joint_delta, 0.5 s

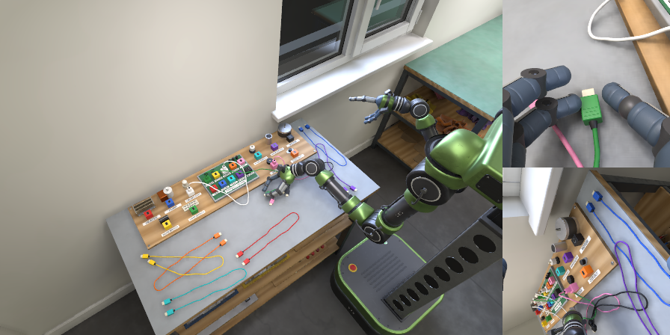R joints -7 -2 136 40 -49 143, 563 -70 1024, 69 37 -62, -44 -46 -77, 126, tips 0 -75 145, 12 74 146, -12 74 146. L joints 7 2 101 142 55 -38, 544 457 827, 2 89 -46, 96 -15 -23, 20, tips 0 22 146, 12 -21 147, -12 -10 144. Torso joints 537. Base. Camera -53 923 1995, 51 -33 -79, -56 -83 -2

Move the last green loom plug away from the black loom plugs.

R500499500500500500500t500500500i500500500m500499500 L490494479466482530504t500500500i500500500m500491503 B500500500
